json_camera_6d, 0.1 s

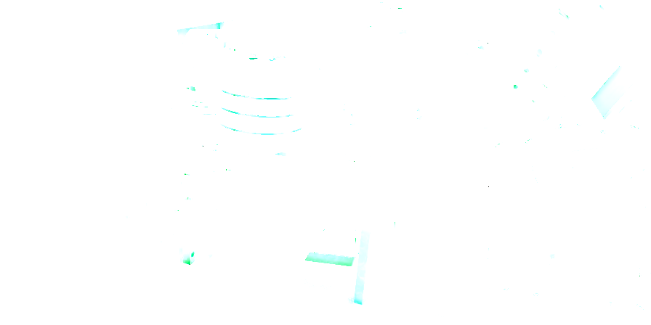R 316 -183 1102, 0 93 36, 79 -22 58, 128. L -60 69 820, -1 93 36, 94 -12 33, 20. Base. Camera 403, 1 -93 -36
{"right": {"position": [0.316, -0.183, 1.102], "rotation": [-0.618, -0.285, 0.732, 0.786, -0.218, 0.579], "gripper": 0.128}, "left": {"position": [-0.060, 0.069, 0.820], "rotation": [-0.354, -0.341, 0.871, 0.935, -0.122, 0.333], "gripper": 0.020}, "base": [0.000, 0.000, 0.000]}

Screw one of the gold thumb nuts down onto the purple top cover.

{"right": {"position": [0.316, -0.183, 1.102], "rotation": [-0.618, -0.285, 0.732, 0.786, -0.218, 0.579], "gripper": 0.128}, "left": {"position": [-0.050, 0.035, 0.807], "rotation": [-0.555, -0.305, 0.774, 0.832, -0.195, 0.520], "gripper": 0.012}, "base": [0.000, 0.000, 0.000]}
